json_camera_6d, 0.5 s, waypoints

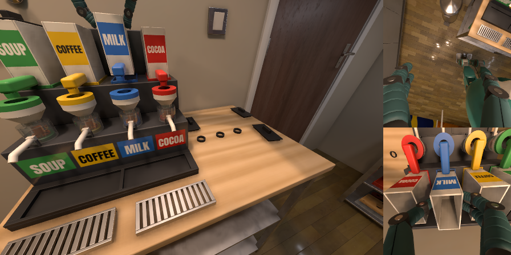R -182 -243 286, -11 71 70, -94 16 -31, 48, tips 0 -33 145, 12 32 146, -12 33 147. L -364 25 -188, 0 85 52, 79 -32 52, 126, tips 0 75 145, 12 -74 147, -12 -74 147. Base. Head -38 31. Camera 285, 0 -85 -52
{"right": {"position": [-0.182, -0.243, 0.286], "rotation": [0.330, 0.685, -0.650, -0.938, 0.160, -0.307], "gripper": 0.048, "thumb": [0.000, -0.033, 0.145], "index": [0.012, 0.032, 0.146], "middle": [-0.012, 0.033, 0.147]}, "left": {"position": [-0.364, 0.025, -0.188], "rotation": [-0.614, -0.411, 0.674, 0.789, -0.321, 0.523], "gripper": 0.126, "thumb": [0.000, 0.075, 0.145], "index": [0.012, -0.074, 0.147], "middle": [-0.012, -0.074, 0.147]}, "base": [0.000, 0.000, 0.000], "head": [-0.661, 0.547]}

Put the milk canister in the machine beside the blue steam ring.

{"right": {"position": [-0.176, -0.231, 0.288], "rotation": [0.301, 0.726, -0.619, -0.940, 0.119, -0.319], "gripper": 0.033, "thumb": [0.000, -0.013, 0.140], "index": [0.012, 0.015, 0.143], "middle": [-0.012, 0.017, 0.144]}, "left": {"position": [-0.364, 0.024, -0.189], "rotation": [-0.614, -0.411, 0.674, 0.789, -0.320, 0.525], "gripper": 0.126, "thumb": [0.000, 0.075, 0.145], "index": [0.012, -0.074, 0.147], "middle": [-0.012, -0.074, 0.147]}, "base": [0.000, 0.000, 0.000], "head": [-0.661, 0.547]}
